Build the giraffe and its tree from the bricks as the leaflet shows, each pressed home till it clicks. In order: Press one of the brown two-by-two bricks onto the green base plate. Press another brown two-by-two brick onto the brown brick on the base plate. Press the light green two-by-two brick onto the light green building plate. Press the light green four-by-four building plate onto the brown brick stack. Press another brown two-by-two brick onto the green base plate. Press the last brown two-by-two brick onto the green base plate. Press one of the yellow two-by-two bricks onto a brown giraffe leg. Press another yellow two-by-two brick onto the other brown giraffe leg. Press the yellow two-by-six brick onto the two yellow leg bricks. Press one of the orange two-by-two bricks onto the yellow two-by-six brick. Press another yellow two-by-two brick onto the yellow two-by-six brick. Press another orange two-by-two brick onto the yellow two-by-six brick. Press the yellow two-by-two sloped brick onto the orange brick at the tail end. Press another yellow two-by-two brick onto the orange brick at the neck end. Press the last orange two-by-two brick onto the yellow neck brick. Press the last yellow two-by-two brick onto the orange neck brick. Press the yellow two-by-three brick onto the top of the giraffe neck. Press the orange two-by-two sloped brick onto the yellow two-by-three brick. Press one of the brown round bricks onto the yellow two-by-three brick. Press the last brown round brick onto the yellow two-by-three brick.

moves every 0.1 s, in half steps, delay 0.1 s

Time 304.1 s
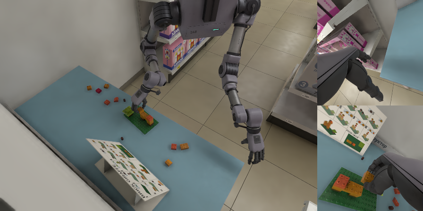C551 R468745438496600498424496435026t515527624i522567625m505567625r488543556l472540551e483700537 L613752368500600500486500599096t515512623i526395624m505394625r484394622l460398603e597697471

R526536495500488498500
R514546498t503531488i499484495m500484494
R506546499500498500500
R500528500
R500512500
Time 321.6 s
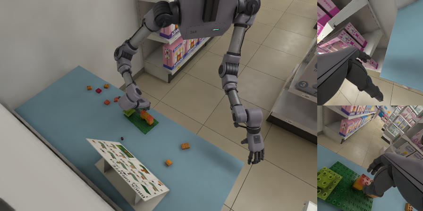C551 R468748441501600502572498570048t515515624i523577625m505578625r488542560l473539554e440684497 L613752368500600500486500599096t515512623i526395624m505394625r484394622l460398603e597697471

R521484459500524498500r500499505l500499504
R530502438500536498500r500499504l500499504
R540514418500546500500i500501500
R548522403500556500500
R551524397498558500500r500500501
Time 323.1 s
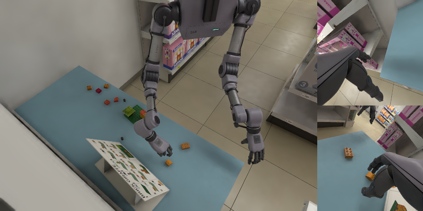C551 R502761371504600499581497441053t515512624i524581625m505581625r489540566l473538559e486701463 L613752368500600500486500599096t515512623i526395624m505394625r484394622l460398603e596697471

R527522442498534502500
R516520468498522502500
R504514487
hold
R500500498
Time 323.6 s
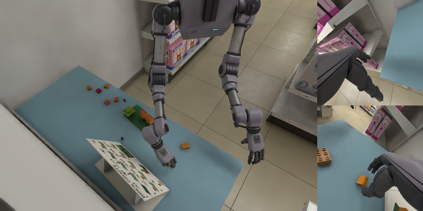C551 R506765362503600499569497428053t515512624i524581625m505581625r489540566l473538559e494700457 L613752368500600500486500599096t515512623i526395624m505394625r484394622l460398603e597697471

hold
hold
hold
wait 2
R500516500t500504501i500497500m500496500
R502532500t500508501i499493500m500493500
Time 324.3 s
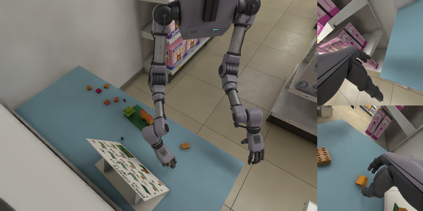C551 R506765362502600498569497428053t515512624i524581625m505580625r489540566l473538559e494700457 L613752368500600500486500599096t515512623i526395624m505394625r484394622l460398603e597697471

R502540500t500511500i499490500m500490500
R502538500t500511500i499489500m500489500
R502524500t500511500i499489500m500489500
Rt501509498i500495499m500495498r500500499
R500502502t503525491i499489496m500490495r500500497l500500498
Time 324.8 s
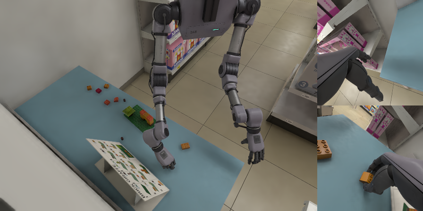C551 R506773362502600498569497428028t515524625i522567626m505567626r489540566l473538559e495698454 L613752368500600500486500599096t515512623i526395624m505394625r484394622l460398603e597697471

Rt505540482i499483493m500483491
Rt505539482i498480493m500481492r500500497l500500497
Rt505540481i498478492m500479491r500500497
Rl500500498
Rr500500497l500500498
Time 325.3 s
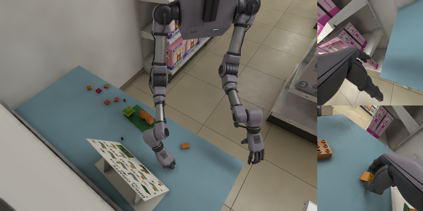C551 R506773362502600498569497428025t515528624i522568625m505568625r489540562l473538556e495698454 L613752368500600500486500599096t515512623i526395624m505394625r484394622l460398603e597697471

Rt504537483i498479493m500480492l500500498
Rt504536484i498480493m500481492r500501497l500501498
Rt504534485i498481494r500501497l500501498
Rt504533486m500482493l500501498
Rt504532487i499482495r500501498l500501498
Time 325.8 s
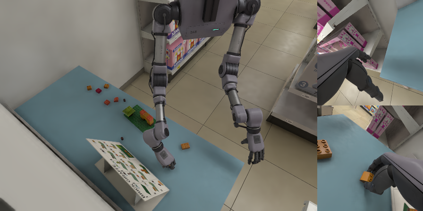C551 R506773362502600498569497428026t514527624i522568625m505568625r488541557l473539552e495698454 L613752368500600500486500599096t515512623i526395624m505394625r484394622l460398603e597697471

Rm500483493
R500498500t504531488i499483495r500501499l500501499
R500482500t504530489m500484494
R500464502t504529489r500501500
R497456506500504500500i499484495
R494460515500510500500t503528489m500485494
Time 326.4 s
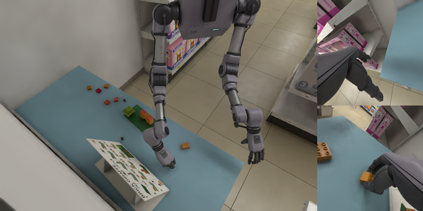C551 R506768363502600498569497428026t515527624i522568625m505568625r488543556l472540551e494700457 L613752368500600500486500599096t515512623i526395624m505394625r484394622l460398603e597697471

R486470532500520500500
R480478549500532500500
R473482570500544500500t504530489
R466480585500552500500
R464478593500558500500
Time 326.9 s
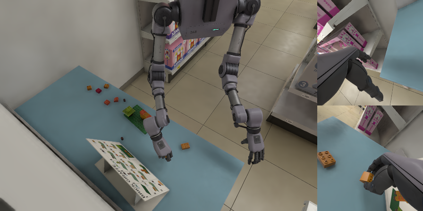C551 R501761374501600498548497412026t514527624i522568625m505568625r488543556l472540551e491708479 L613752368500600500486500599096t515512623i526395624m505394625r484394622l460398603e597697471

R462476596500560500500
R464476593500560500500
R464478593500560500500
R462476596500562502500
R462478596502560502500
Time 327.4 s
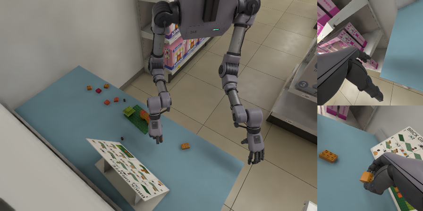C551 R492755399500600497497497400026t515527624i522568625m505568625r488543556l472540551e492710508 L613752368500600500486500599096t515512623i526395624m505394625r484394622l460398603e597697471

R462478594502560500500
R462476596500560500500
R464478593500558502500
R467480587502556502500
R473486570502546502500
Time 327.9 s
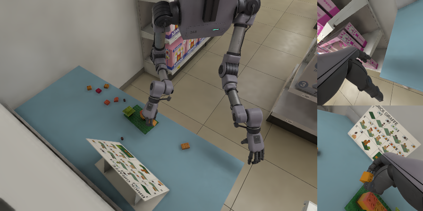C551 R482748423498600497448497415026t515527624i522568625m505568625r488543556l472540551e495706528 L613752368500600500486500599096t515512623i526395624m505394625r484394622l460398603e597697471

R478494551502534502500
R486510532500520500500
R492520517500510500500
R497518506
hold
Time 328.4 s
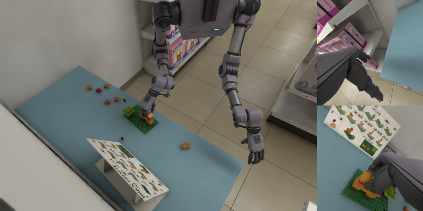C551 R478749432498600498430497428026t515527624i522568625m505568625r488543556l472540551e496704533 L613752368500600500486500599096t515512623i526395624m505394625r484394622l460398603e597697471

hold
hold
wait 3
R498502498
R496504497500502500500
R496504497
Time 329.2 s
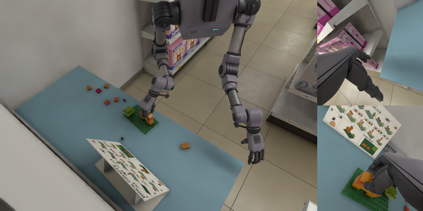C551 R478750432498600498430497429026t515527624i522568625m505568625r488543556l472540551e496704533 L613752368500600500486500599096t515512623i526395624m505394625r484394622l460398603e597697471

R500504498
R500506500
R500506502
R500506502
R500506502
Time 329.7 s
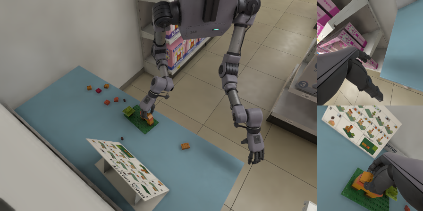C551 R477751432498600498430497429026t515527624i522568625m505568625r488543556l472540551e496704533 L613752368500600500486500599096t515512623i526395624m505394625r484394622l460398603e597697471

R500508500
R500510502
Rt504531488i499483495m500484494
R502508502500500500500t504532488
hold
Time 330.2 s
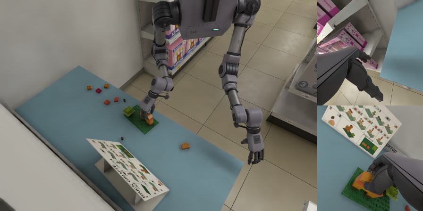C551 R477752432497600497430496429026t514527624i522567625m505567625r488543556l472540551e496704533 L613752368500600500486500599096t515512623i526395624m505394625r484394622l460398603e597697471

hold
R500512502
R502516502
R502518504
R502518504
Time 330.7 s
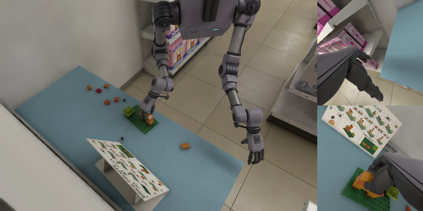C551 R477753432497600497430496429026t514527624i522567625m505567625r488543556l472540551e496704533 L613752368500600500486500599096t515512623i526395624m505394625r484394622l460398603e597697471

hold
hold
R500508502t503525492i499488497m500488496
R500498500t501509498i500496499m500496499
R500498500t500499500i500501500m500499500
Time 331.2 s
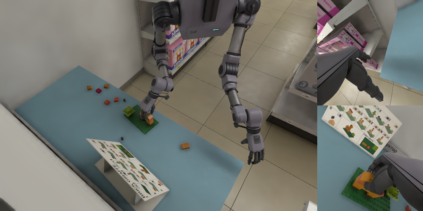C551 R477752432497600498430497429027t514526624i522568625m505568625r488543556l472540551e496704533 L613752368500600500486500599096t515512623i526395624m505394625r484394622l460398603e597698471

Rm500501500
hold
R500496500t500500499i500501500m500501500
R500480500t500498500i500503500m500503500
R500462500t500493500i501507500m500507500r500499503l500499502
R500452500t501490500i501509500m500510500r500498506l500499504
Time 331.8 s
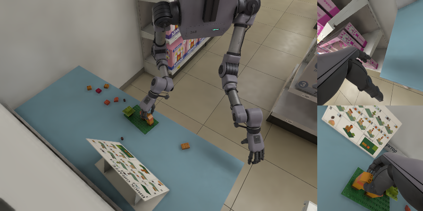C551 R477750432498600498430497429033t514523624i523571625m505571625r488543556l472540551e496704533 L613752368500600500486500599096t515512623i526395624m505394625r484394622l460398603e597697471

R500454500t501492500m500506500r500497507l500499504
R500472500t500496500i500503500r500498506l500499505
Rr500499504l500499504
Rr500500503l500499504
Rt500501500
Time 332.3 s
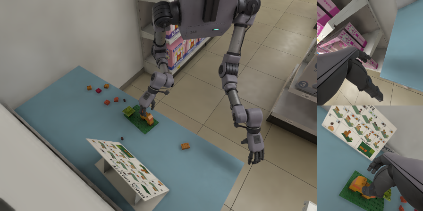C551 R477742432498600498430497429049t515514624i523579625m505578625r489540565l473538558e496704532 L613752368500600500486500599096t515512623i526395624m505394625r484394622l460398603e597697471

R500498500 L500498500
R500490500e500490500 L500490500e500490500
R500474500e500474500 L500474500e500474500
R500458500e500460500 L500458500e500460500
R500448500e502456500 L500448500e498454500
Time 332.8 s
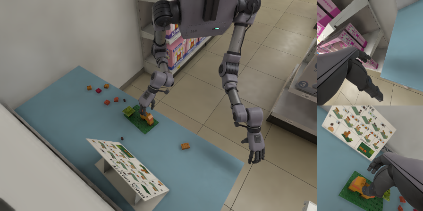C551 R477739432498600498430497429049t515515624i523579625m505578625r489540566l473538560e496700532 L613748368500600500486500599096t515512623i526395624m505394625r484394622l460398603e596693471

R500448500e502456498 L500448500e498454500
R500454500e500456500 L498454500e500454500
R500468500e500456502 L498468500e500456500
R500484500e500470502 L498484500e502470500
hold
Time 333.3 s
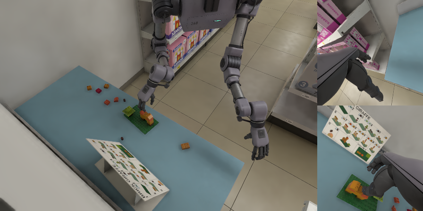C551 R477727432498600498430497429049t515515624i523579625m505578625r489540566l473538560e496689532 L613736368500600500486500599096t515512623i526395624m505394625r484394622l460398603e597682471

hold
hold
hold
hold
B494499500
B484498500
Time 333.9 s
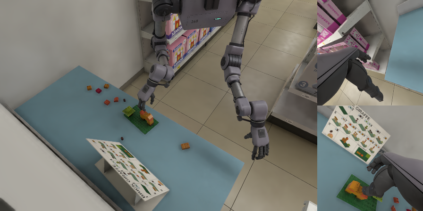C551 R477727432498600498430497429049t515515624i523579625m505578625r489540566l473538560e495689533 L613737368500600500486500599096t515512623i526395624m505394625r484394622l460398603e596682472

B471496500
B459494500
B448493500
B441492500
B436491500
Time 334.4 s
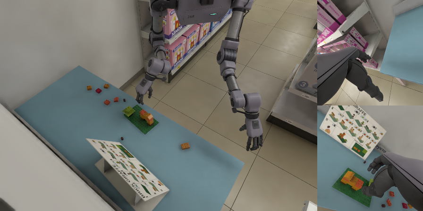C551 R472727450497600498430497429049t515515624i523579625m505578625r489540566l473538560e490689554 L608737386500600500486500599096t515512623i526395624m505394625r484394622l460398603e590682492

B432490500
B431490500
B434490500
B438491500
B443492500
